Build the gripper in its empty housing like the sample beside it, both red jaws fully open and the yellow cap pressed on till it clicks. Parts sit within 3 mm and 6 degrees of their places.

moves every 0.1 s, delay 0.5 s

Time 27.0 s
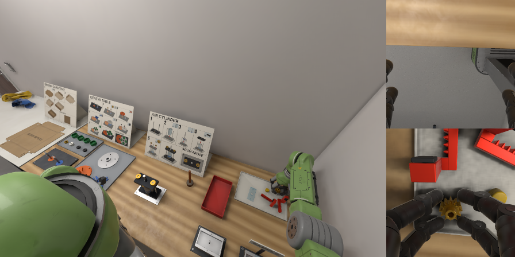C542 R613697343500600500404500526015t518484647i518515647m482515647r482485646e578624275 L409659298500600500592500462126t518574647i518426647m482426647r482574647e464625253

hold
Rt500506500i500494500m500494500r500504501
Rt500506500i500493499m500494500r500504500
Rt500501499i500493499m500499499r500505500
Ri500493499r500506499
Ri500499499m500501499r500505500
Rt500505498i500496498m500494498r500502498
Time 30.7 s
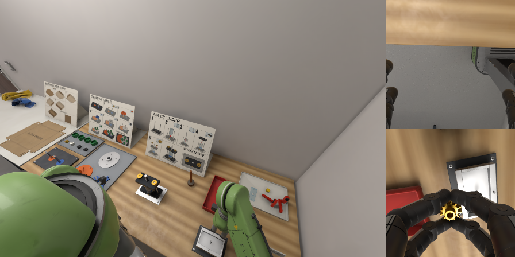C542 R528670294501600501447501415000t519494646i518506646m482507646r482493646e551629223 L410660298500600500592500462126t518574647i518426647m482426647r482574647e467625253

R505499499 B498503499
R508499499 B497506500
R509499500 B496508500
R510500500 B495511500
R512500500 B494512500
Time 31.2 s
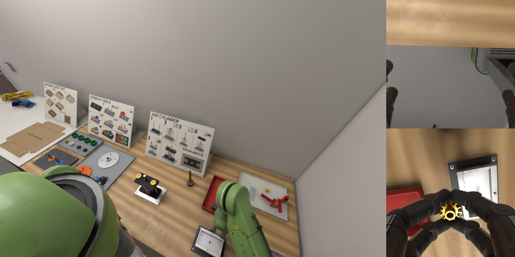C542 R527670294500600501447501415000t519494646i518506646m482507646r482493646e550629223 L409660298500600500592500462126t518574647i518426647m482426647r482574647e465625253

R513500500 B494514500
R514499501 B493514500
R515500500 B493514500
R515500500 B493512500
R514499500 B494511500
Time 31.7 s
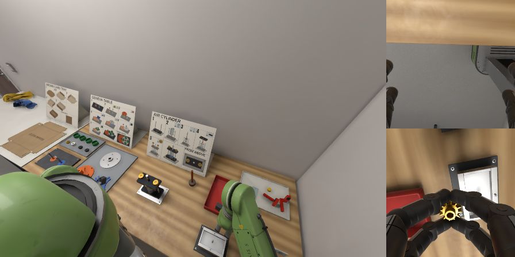C542 R531670294500600501447501415000t519494646i518506646m482507646r482493646e550629222 L409659299500600500592500462126t518574647i518426647m482426647r482574647e465625254

R512499500501500499500 B495509500
R509500500 B497507500
R505500500 B498505500
R503500500
hold
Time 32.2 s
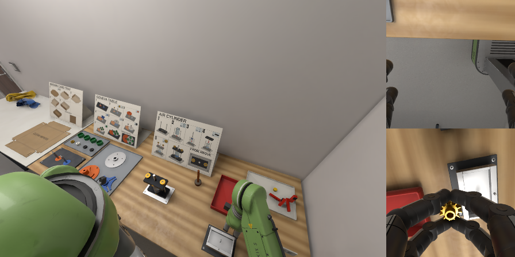C542 R539670295500600501447501415000t519494646i518506646m482507646r482493646e551628221 L409660299500600500592500462126t518574647i518426647m482426647r482574647e466625254

hold
hold
hold
hold
hold
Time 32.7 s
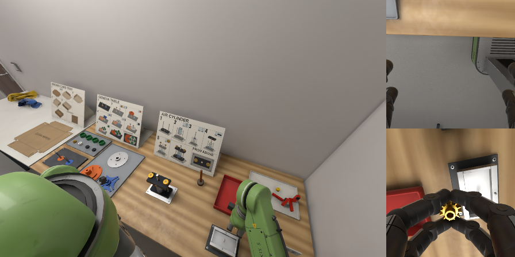C542 R542670295501600502447502415000t519494646i518506646m482507646r482493646e551628220 L409660299500600500592500462126t518574647i518426647m482426647r482574647e465625253

R500491499
R498484497500499500500e500495502
R488487488499494500500e501500496
R478498480499489500500e502505489
R475517477499488501500
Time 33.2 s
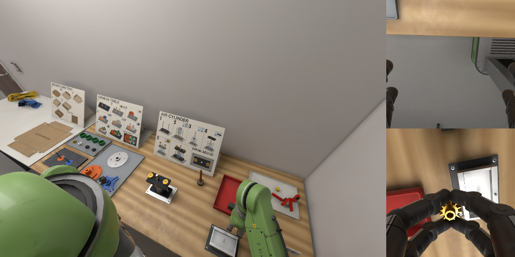C542 R541670295501600502447502415000t519494646i518506646m482507646r482493646e550628220 L409659299500600500592500462126t518574647i518426647m482426647r482574647e465625254

R480531481499491501500
R489533489499495501500
R496525496
R500513499
R500504500500500500500
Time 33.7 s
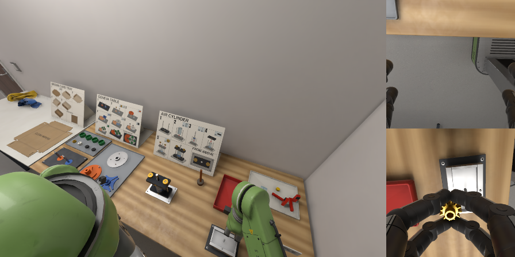C542 R535666290501600501456502410000t519494646i518506646m482507646r482493646e551627218 L409659298500600500592500462126t518574647i518426647m482426647r482574647e465624253

R500500500
hold
R500501499
R499505499
R499509499
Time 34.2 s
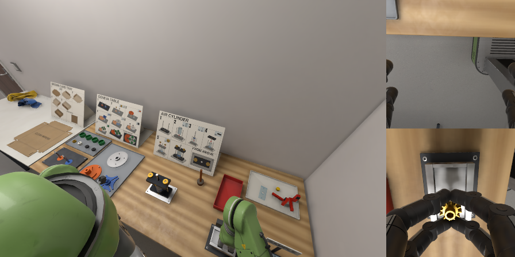C542 R531679286500600500462500408000t519494646i518506646m482507646r482493646e552635214 L409659299500600500592500462126t518574647i518426647m482426647r482574647e465624254

R499511500
R499512500
R500514500
R500516499e501502497
R500514499e501502497
R500511499
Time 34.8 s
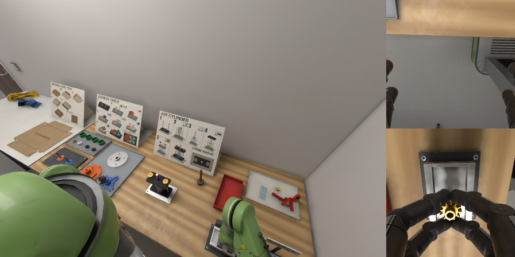C542 R531681286500600500462500408000t519494646i518506646m482507646r482493646e552636214 L409659299500600500592500462126t518574647i518426647m482426647r482574647e465624254

R500506499
hold
hold
hold
Rt499503498i500494497m500494498r500504498
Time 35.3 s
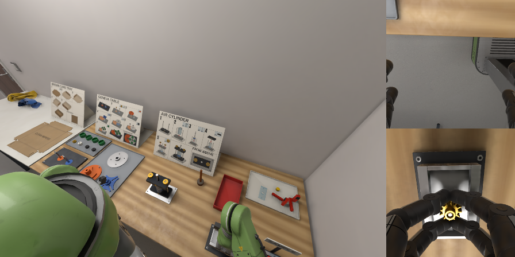C542 R531688286500600500462500408000t519494646i518506646m482507646r482493646e552639213 L409659299500600500592500462126t518574647i518426647m482426647r482574647e465624254

Rt499496499i500502499m500502499r500497499
Rt499488500i500511500m500511500r500489500
Rt500486501i500515501m500514501r500487501
R501500500t500487501i500515501m500514501r500486502
Rt500494500i500512501m500513501
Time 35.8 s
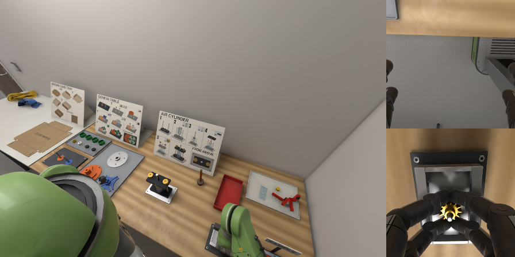C542 R531690286500600500462500408000t519494646i518506646m482507646r482493646e553639213 L409659299500600500592500462126t518574647i518426647m482426647r482574647e465624254

Rt500493501i500512502m500513502r500490502
Rt500493502i500512503m500513503r500490502
Rt500492502i500513503m500514503r500489502
Rt500491502i500514503m500515503r500488502
R500499499i500515503m500516504r500487503
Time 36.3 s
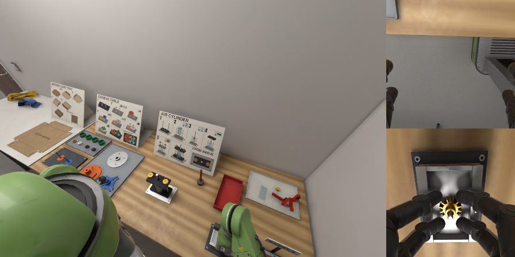C542 R531689286500600500462500408015t519483645i518514645m482514645r482485645e553639213 L409659299500600500592500462126t518574647i518426647m482426647r482574647e465624254

R500492498t500490503i500515503m500516504r500487503
R504481500500502500500t500491503i500514503r500488503
R512468504500505500500t500502500i500497500m500498500r500504499
R524464511500510500500t500514496i500478494m500478494r500521494
R537470518499516500500t500525491i500463486m500463486r500535486
R548481523499520499500t500499500i500499500m500498500r500500501
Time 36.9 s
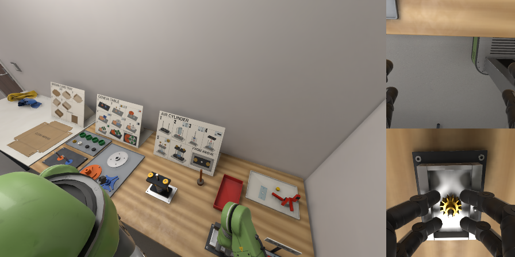C542 R531688286500600500462500408024t519480646i518520646m482520645r482480646e552639213 L409659299500600500592500462126t518574647i518426647m482426647r482574647e465624254

R553489525500522499500t500492503r500489504
R554495526500523499500t500488504
R555498526500523499500
R555498526500523499500
R555498525501524499500
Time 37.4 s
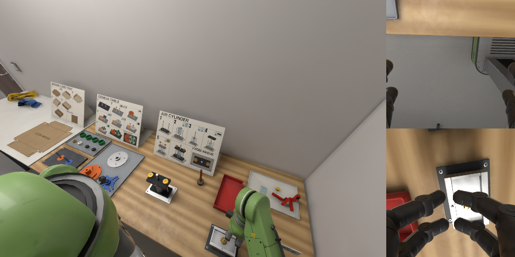C542 R542674292499600500446499416000t519491642i518505640m482507641r482494641e551633217 L409659299500600500592500462126t518574647i518426647m482426647r482574647e465624254

R554498525501524499500
R554498525501523499500
R554497525500523499500
R555497525500523498500
R555498526501523498500
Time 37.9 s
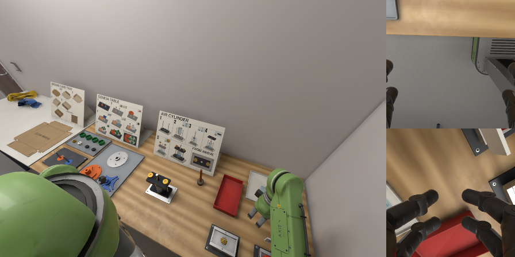C542 R569672305499600499417499444026t519479647i518521646m482521647r482479647e553631232 L409659299500600500592500462126t518574647i518426647m482426647r482574647e465624254

R554498526501523499500
R553498525501523499500
R552499524501523499500
R549504522501521498500
R543511520501519498500
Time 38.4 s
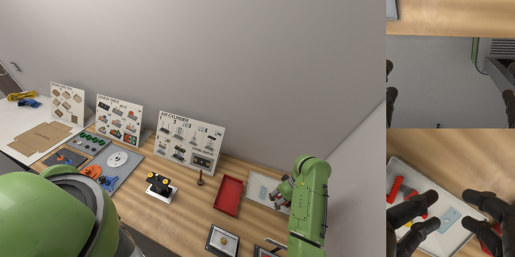C542 R597671318499600499402499481026t519479647i518521646m482521647r482479647e564629250 L409659298500600500592500462126t518574647i518426647m482426647r482574647e465624253

R532516515502514499500
R517518508502508499500
R505514503
R499507501
R499501500
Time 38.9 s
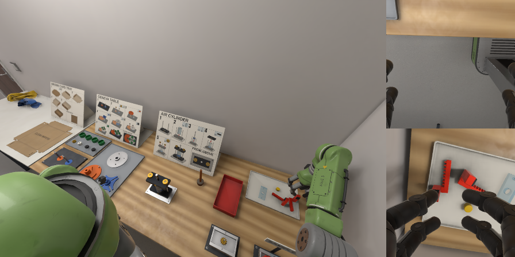C542 R623672331499600498402499520026t519479647i518521646m482521647r482479647e580623267 L409659298500600500592500462126t518574647i518426647m482426647r482574647e464624253

R499500499
hold
hold
hold
R499499500
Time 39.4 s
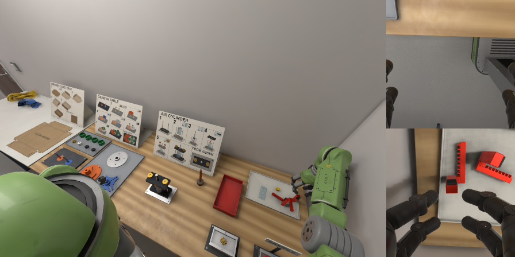C542 R630679335500600500405500530026t519479647i518521646m482521647r482479647e586622272 L409659298500600500592500462126t518574647i518426647m482426647r482574647e464624253

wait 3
R499505499
R499511499
R499515499
R499515499
R499512499e500500500
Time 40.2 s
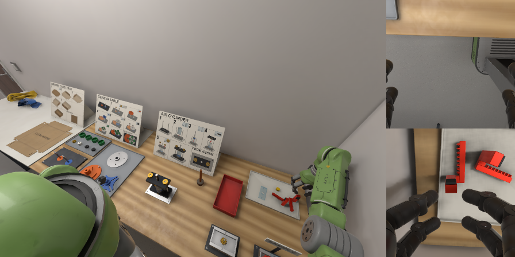C542 R630679335500600500405500530026t519479647i518521646m482521647r482479647e586623271 L409659298500600500592500462126t518574647i518426647m482426647r482574647e464624253

R500508499
hold
hold
R500499499
hold
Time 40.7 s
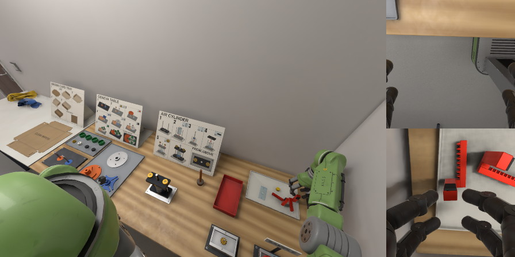C542 R629685335500600500405500530026t519479647i518521646m482521647r482479647e586624271 L409659298500600500592500462126t518574647i518426647m482426647r482574647e464624253

Rt500503500i500498500m500497500r500503500
Rt500505500i500492500m500495500r500505500
Rt500505500i500491500
R499499499t500505500i500495500m500495500r500505500
Rt500505500i500496500m500495500r500505500
Rt500501500i500498500m500499500r500501500
Rt500510495i500483492m500485493r500515493
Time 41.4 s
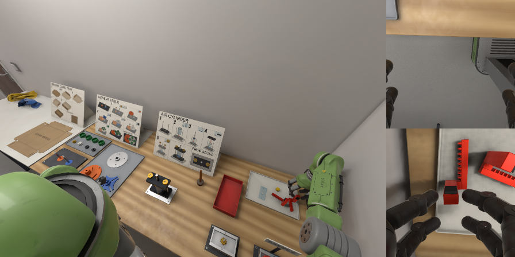C542 R630687335500600500405500530025t519479647i518521646m482521647r482480647e586625271 L409659298500600500592500462126t518574647i518426647m482426647r482574647e464625253

Rt500519490i500469483m500473485r500527485
R500498499t500523487i500466479m500470482r500530482
R499491499m500477486r500523486
R499481499t500524487i500465479m500476485r500524485
R495466499500499500500t500524487i500464478m500475484r500525484
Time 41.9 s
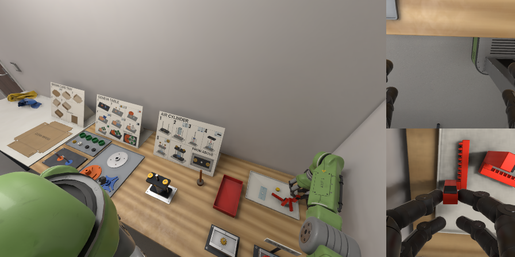C542 R630687335500600500405500530013t519485647i518515647m482514647r482486647e586625271 L409659298500600500592500462126t518574647i518426647m482426647r482574647e464625253

R489455497500497500500t500525487m500474484r500526484
R475454494500492500500
R461461491499486500500
R449475489499482501500
R442488488499479501500t500524488m500475485r500525485
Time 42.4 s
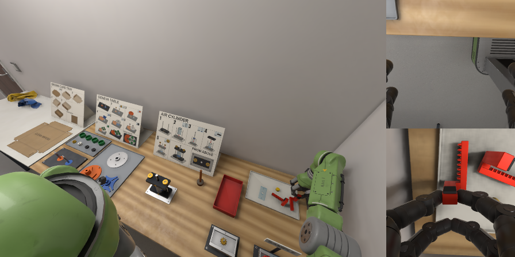C542 R629684335500600500405500530009t519487645i518512646m482505642r482495642e585624271 L409659298500600500592500462126t518574647i518426647m482426647r482574647e464625253

R439498486499478501500t500523488i500465479m500476485r500524485
R439499485499478501500
R440500483499478501500i500466480
R440500482498477501500m500477486r500523486
R440501480498477501500
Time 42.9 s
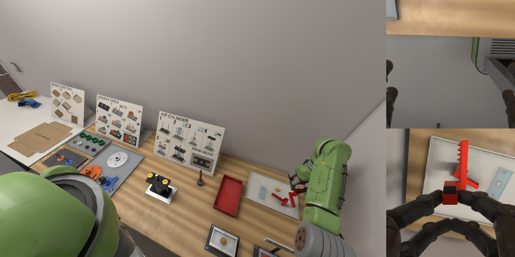C542 R615665332501600501401501513009t519487645i518512646m482505642r482495642e577622267 L409659298500600500592500462126t518574647i518426647m482426647r482574647e464625253

R441500479499478501500
R441500477499478501500t500522489i500467481
R442500475499477501500
R443500474499477501500
R444500473499478501500e488494471 Le500501500
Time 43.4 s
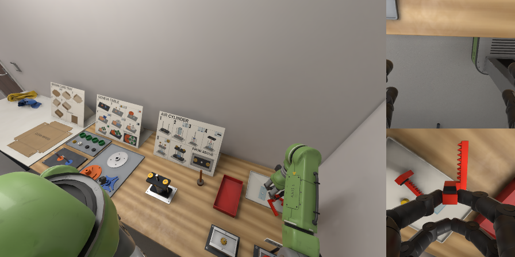C542 R585664324501600501403501475009t519487646i518512646m482505643r482495643e561626254 L409659298500600500592500462126t518574647i518426647m482426647r482574647e465625253

R444500471499478501500
R445500470499478501500
R446502469499478501500
R449504470499479501500
R455513473499481501500
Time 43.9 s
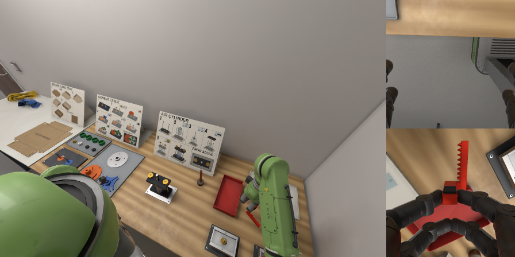C542 R556664312501600500421501439009t519487646i518512646m482505643r482495643e551627239 L409659299500600500592500462126t518574647i518426647m482426647r482574647e465625253

R464522478500485501500
R479524487500491501500
R492521494
R499513498
R500505499
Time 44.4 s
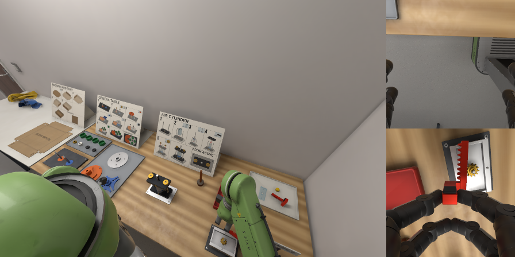C542 R528666297501600500449501414009t519487646i518512646m482505643r482495643e548627227 L409660299500600500592500462126t518574647i518426647m482426647r482574647e465626254

hold
hold
R496506501497499494500
R493511503494499488500
R494510503496499490500
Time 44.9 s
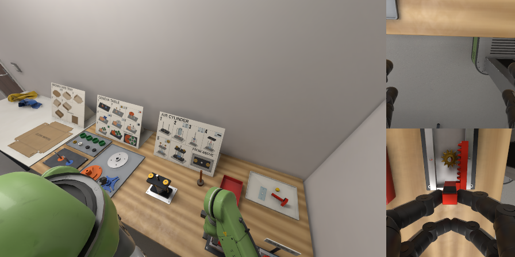C542 R518675291500600500462500408009t519487646i518512646m482505643r482495643e549634224 L409660299500600500592500462126t518574647i518426647m482426647r482574647e465626254

R498506501
R500504498
hold
R500502498
R501504499
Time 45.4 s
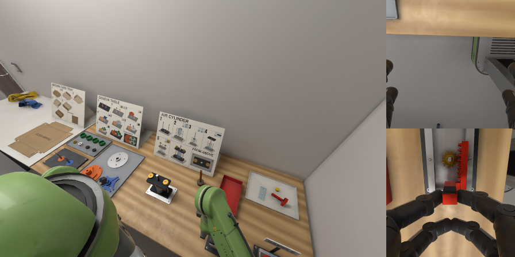C542 R517679292510599495462499407009t519487646i518512646m482505643r482495643e546632228 L409660299500600500592500462126t518574647i518426647m482426647r482574647e465626254

R503504498502500504500
R505501498503500508500
R503500499503500507500
R499500500
hold
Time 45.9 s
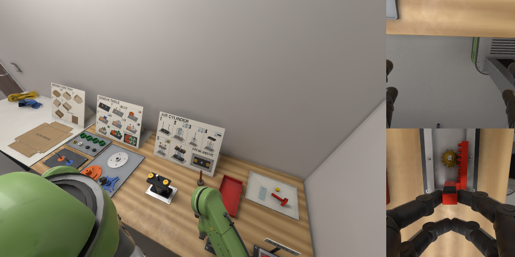C542 R516681292512599495463500407009t519487646i518512646m482505643r482495643e546633229 L409660299500600500592500462126t518574647i518426647m482426647r482574647e465626254

R499501500
hold
hold
hold
hold
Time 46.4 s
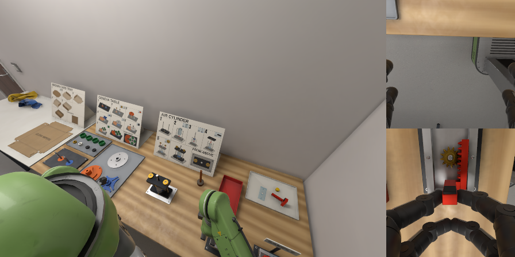C542 R517682292503600499463500407009t519487646i518512646m482505643r482495643e548636225 L409660299500600500592500462126t518574647i518426647m482426647r482574647e465626254

hold
hold
R501500499
hold
hold
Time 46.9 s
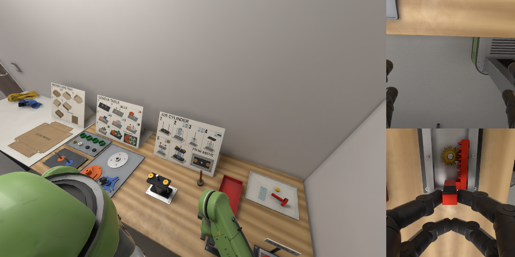C542 R517682292504600499463500407009t519487646i518512646m482505643r482495643e548636225 L409660299500600500592500462126t518574647i518426647m482426647r482574647e465626254

hold
Rt500511495i500482492m500488494r500512494
Rt499500500i500499500m500499500r500501500
Rt500499500i500501500m500501500r500499500
Rt500499500i500502500m500501500r500499500
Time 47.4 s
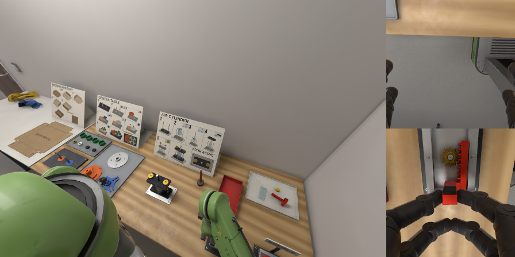C542 R517682292504600499463500407009t519487646i518512646m482505643r482495643e548636225 L409660299500600500592500462126t518574647i518426647m482426647r482574647e465626254

Rt500499499i500502499m500501499r500499499
Rt500498500m500502500r500498500
Rt500494500i500505500m500509501r500491501
Rt500495501m500510503r500489503
Rt500497501m500510503r500490503
Rm500507502r500493502
R500496499
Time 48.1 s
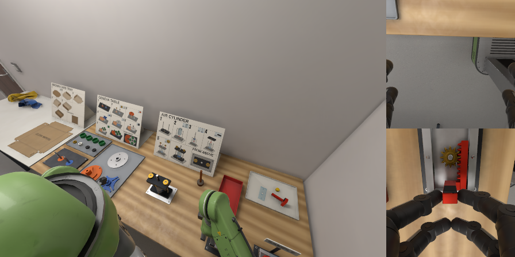C542 R517682292504600499463500407015t518484646i518515646m482507643r482493643e548636225 L409660299500600500592500462126t518574647i518426647m482426647r482574647e465626254

R500488499
R507481502i500501500
R519476507500502500500
R533478512500504500500
R546485517500505500500
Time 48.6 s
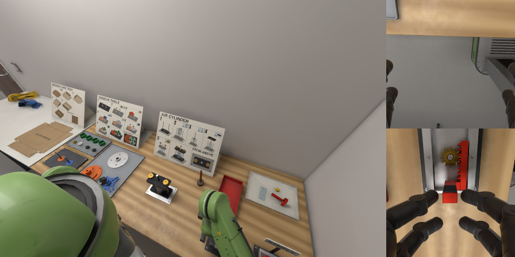C542 R517682292504600499463500407024t518479647i518520646m482518646r482482646e548636225 L409660299500600500592500462126t518574647i518426647m482426647r482574647e465626254

R553493519500505500500
R555498520500505500500
R555500521501505500500
R555500521501505500500
R555500521501506500500
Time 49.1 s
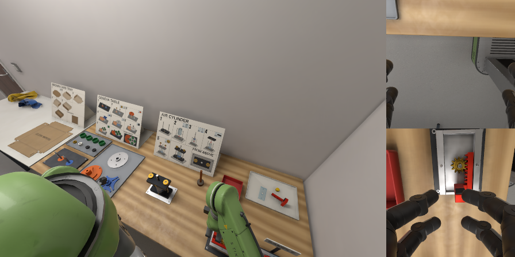C542 R524673295503600499460500408025t518479647i518521646m482520646r482480646e548631226 L409660299500600500592500462126t518574647i518426647m482426647r482574647e465626254

R555500521501506499500
R555500521501505499500
R555500521501505499500
R555499521501505500500
R555499521501506500500
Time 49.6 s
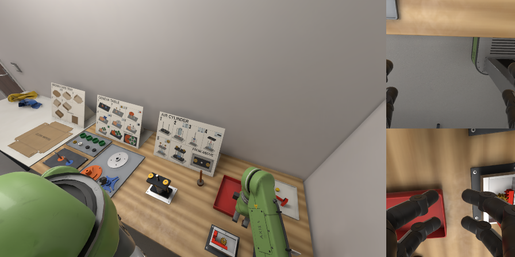C542 R551671305501600499452499412025t518479647i518521646m482520646r482480646e550629232 L409660299500600500592500462126t518574647i518426647m482426647r482574647e465626254

R554501520501506499500
R553503520501505499500
R549507518501504500500
R544512516502504500500e523494521
R531517512502504499500
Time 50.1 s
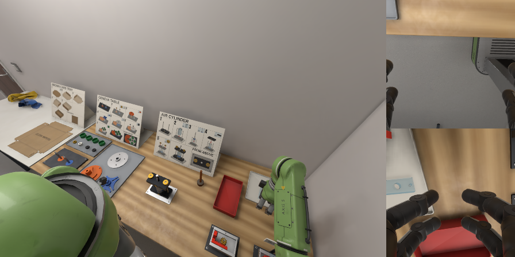C542 R579671317500600499444499417025t518479647i518521646m482520646r482480646e558627246 L409660298500600500592500462126t518574647i518426647m482426647r482574647e465626253

R516518507
R505514502
R500507500
hold
hold
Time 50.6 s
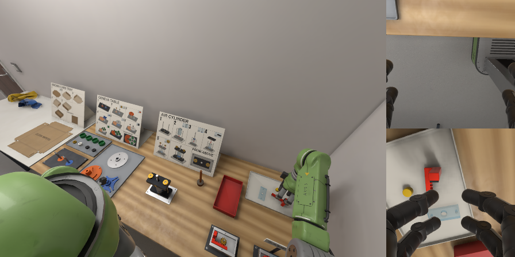C542 R605675327499600499437498422025t518479647i518521646m482520646r482480646e570623260 L409660298500600500592500462126t518574647i518426647m482426647r482574647e464626253

hold
hold
R500505499
R499511499
R499515499
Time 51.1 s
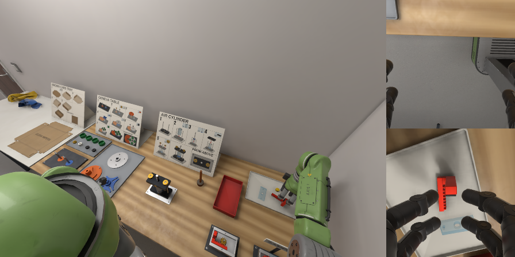C542 R609680329500600500435500424025t518479647i518521646m482520646r482480646e573625261 L409660298500600500592500462126t518574647i518426647m482426647r482574647e465626253

R499515500
R499512499
R499508499
R500504499
hold
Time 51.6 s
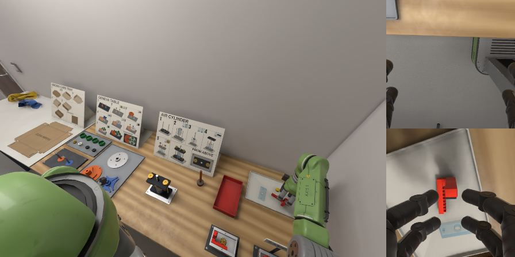C542 R609684329500600500436500424025t518479647i518521646m482520646r482480646e572626261 L409660298500600500592500462126t518574647i518426647m482426647r482574647e464626253

hold
hold
hold
hold
R499499499
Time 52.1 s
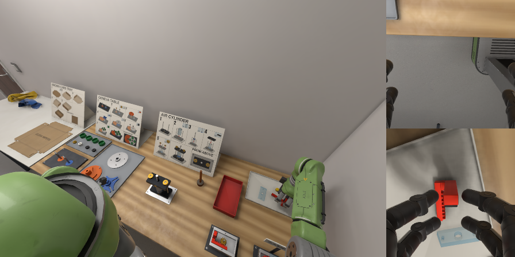C542 R609689329500600500436500424025t518479647i518521646m482520646r482480646e572628261 L409660298500600500592500462126t518574647i518426647m482426647r482574647e464626253

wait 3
Rt500506499i500495500m500496500r500504500
Ri500491500
Ri500496500m500496500r500504500
Rt500504500i500496500m500496500r500504500
Rt500504500i500501500m500496500r500504500
Rt500499500m500496500r500504500
Rt500504498i500492497m500494498r500506498
Rt500514493i500476489m500480490r500520490
Rt500525487i500464479m500468480r500532480
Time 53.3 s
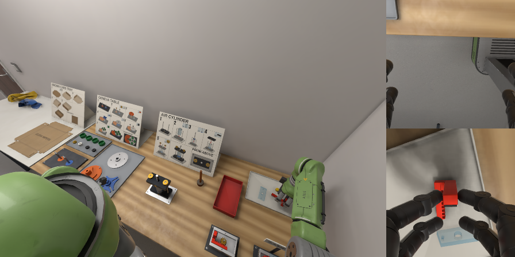C542 R609689329500600500435500424015t518484646i518515646m482517646r482483646e572628261 L409660298500600500592500462126t518574647i518426647m482426647r482574647e464626253

Rt500527485i500463477m500470480r500530480
R499494499t500527485
R499487499m500473483r500527483
R492479494500499500500i500464478m500474483
R479473486500497500500t500525486m500474484r500526484
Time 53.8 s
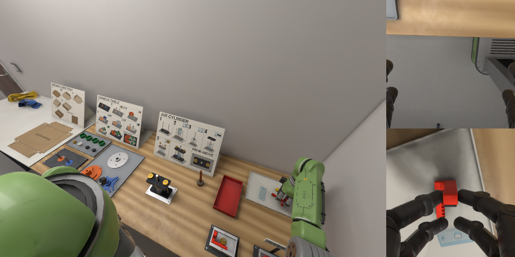C542 R609689329500600500435500424011t518486646i518514646m482508644r482492644e572628261 L409660298500600500592500462126t518574647i518426647m482426647r482574647e464626253

R465473478500496500500i500465479m500475484
R455476473499495500500
R450481470499494501500t500525487i500466480m500475485r500525485
R449484469499494501500
R449486468499494501500
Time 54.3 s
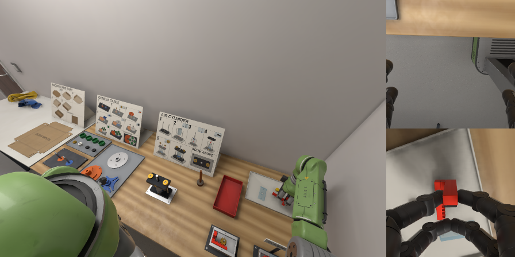C542 R608684328500600500436500423009t518488645i518513645m482505642r482495642e571627260 L409660298500600500592500462126t518574647i518426647m482426647r482574647e464626253

R448487468499494501500t500523487i500467481m500476485r500524485
R448487468499494501500t500523488i500468482m500477486r500523486e482500466
R449486468499494501500t500522489m500478487r500522487e486502468
R449486468499494501500i500469483e490497469 Le500501500
R449487468498494501500
